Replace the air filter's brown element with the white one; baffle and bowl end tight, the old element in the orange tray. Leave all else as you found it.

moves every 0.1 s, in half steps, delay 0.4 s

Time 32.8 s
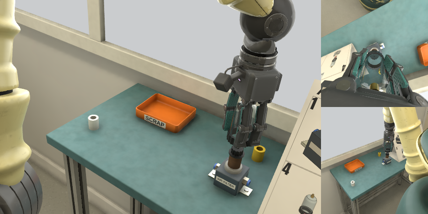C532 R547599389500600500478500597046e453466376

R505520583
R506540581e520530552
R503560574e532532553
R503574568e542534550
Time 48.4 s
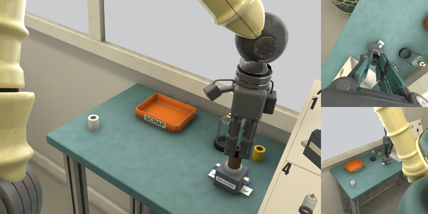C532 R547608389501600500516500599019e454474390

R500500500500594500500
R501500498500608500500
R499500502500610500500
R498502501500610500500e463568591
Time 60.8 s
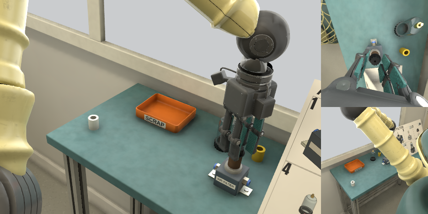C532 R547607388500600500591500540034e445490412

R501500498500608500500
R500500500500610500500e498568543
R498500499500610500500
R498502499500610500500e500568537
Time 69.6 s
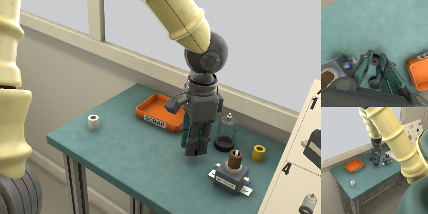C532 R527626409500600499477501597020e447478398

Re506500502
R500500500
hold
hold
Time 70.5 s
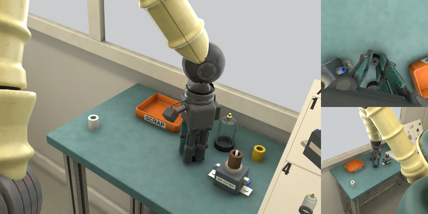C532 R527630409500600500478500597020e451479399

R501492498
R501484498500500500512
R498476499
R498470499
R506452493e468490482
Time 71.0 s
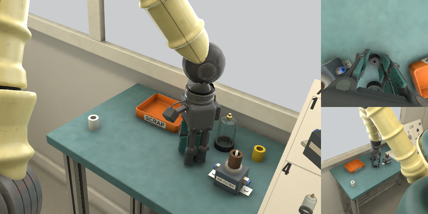C532 R527630409500600500478500597034e452479399

R515436486e466486475
R524428474e474482469
R533430464e488480469
R542438456e503482470
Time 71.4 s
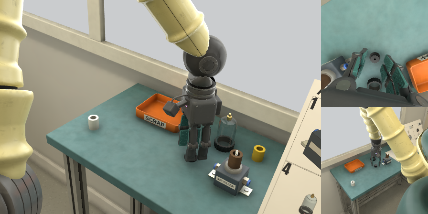C532 R527626409500600500477500597046e448478397

R548448451e517482472
R552468444e536486477
R552490442e551490484
R542506456e549496489
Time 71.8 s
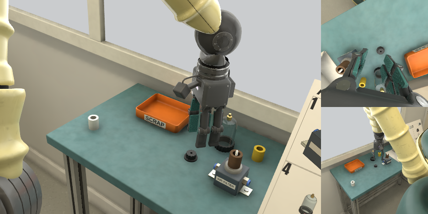C532 R532611404500600500478500597046e442474390

R527512472e534500497
R510508486
R501502496
hold
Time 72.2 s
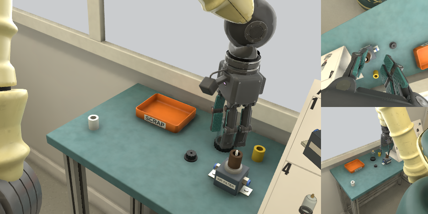C532 R543603392500600500478500597046e450470384

hold
hold
R500514500
R500528500
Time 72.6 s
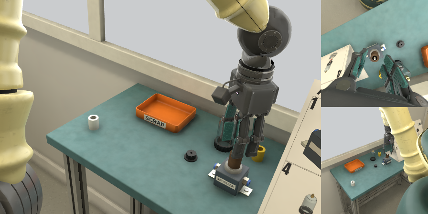C532 R547605388500600500478500597046e455470384

R500532500
R500526500
R498518501
R499512502
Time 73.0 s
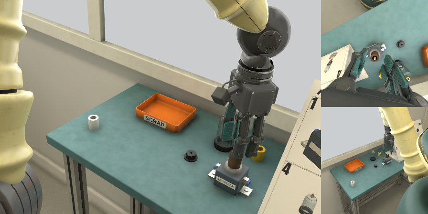C532 R547606388500600500478500597046e455470384

hold
hold
R498498499500500500460
R498500499500500500460
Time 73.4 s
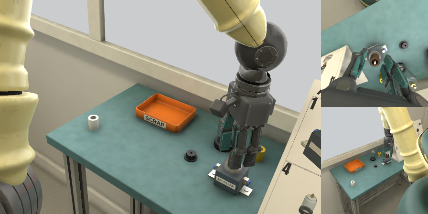C532 R547612388500600500478500597046e460471385

R500500500500500500460
R500498500500500500470
hold
hold
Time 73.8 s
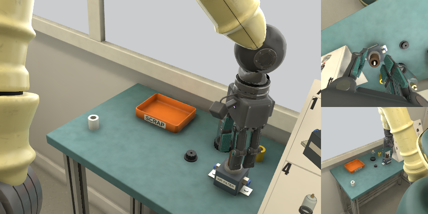C532 R547613388500600500478500597046e460472386

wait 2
R498492499
R498482499
R500470500
R500462500
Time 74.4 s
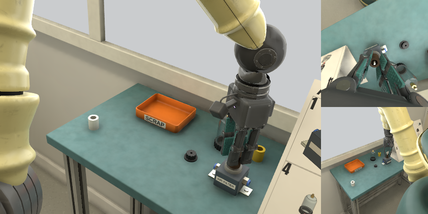C532 R547613388500600500478500597022e460472386

R498450499e465494492
R497442503e456494493
R486456525e455500504
R473478548e456510516
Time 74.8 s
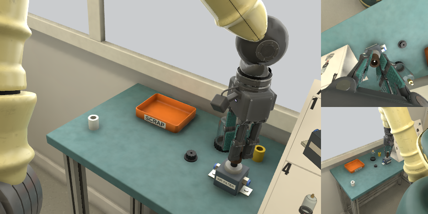C532 R547608388500600500477500597022e458471385

R461504568e456518529
R454518578e461520532
R453524582e463522533
R453526582e466524532
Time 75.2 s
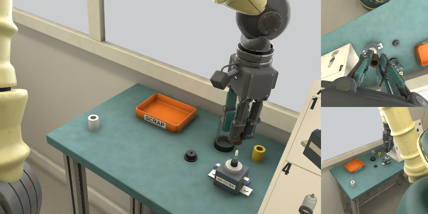C532 R545598392500600500478500597022e449470383

R453526584e466524532
R451526582e466524532
R453526582e468526530
R453526584e469528528
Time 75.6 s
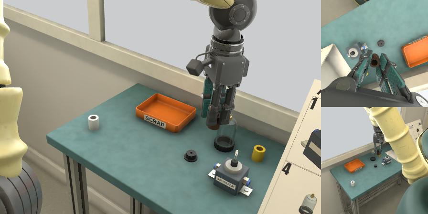C532 R535602409500600499478501597022e439475391

R453526584e469528528
R453524582e469528528
R454524578e487516517
R457524575e503504505
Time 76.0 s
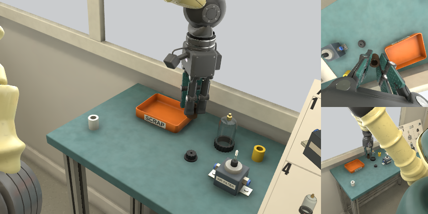C532 R525608427500600499478501597022e431481399

R469522556
R482520534
R491512516
hold
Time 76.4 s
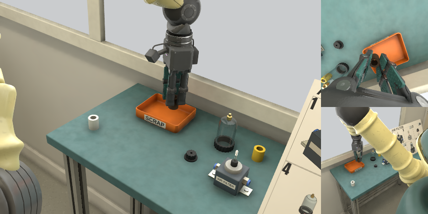C532 R515613445500600499478501597022e425487404

hold
hold
hold
R501522504
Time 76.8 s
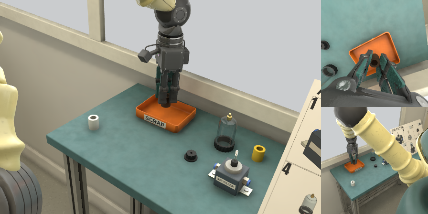C532 R511617451500600499478500597022e425489407

R502542507
R502544507
R499530502
R499514498
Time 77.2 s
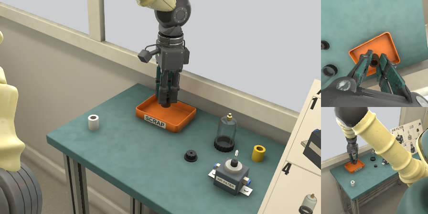C532 R511617451500600500478500597022e425488406

R499508498
R500506500
hold
hold
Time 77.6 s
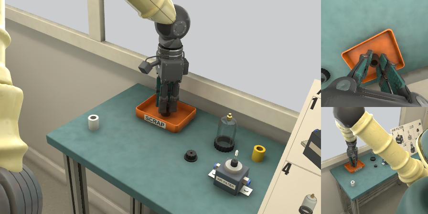C532 R512625452500600500478500597022e429491410

R499504502500500500516
hold
R500502500
hold
R498494499500492500500
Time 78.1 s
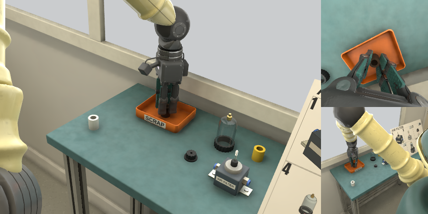C532 R512626452500600500478500597022e429491411

R500486500500478500500e503488488
R500476500500468500508e506480481
R500468500500466500500e508474473
R487466494500466500500e499470466
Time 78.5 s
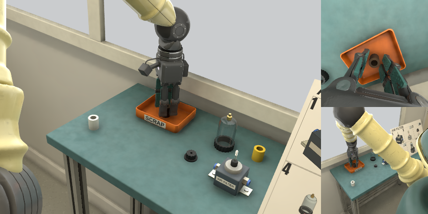C532 R512626452500600500478500597038e430491411

R462468487500466500500e479468456
R438476478500466500500e465468450
R420488473500466500500e456470450
R411498468500466500500e461470447
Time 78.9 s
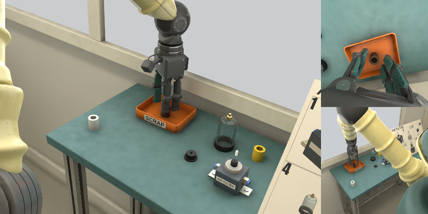C532 R512622452500600500458500591046e431487407

R410502467500466500500e486460435
R410500467499466502500e492462433
R411500468499466502500e486470440
R411502470499468502500e501466440
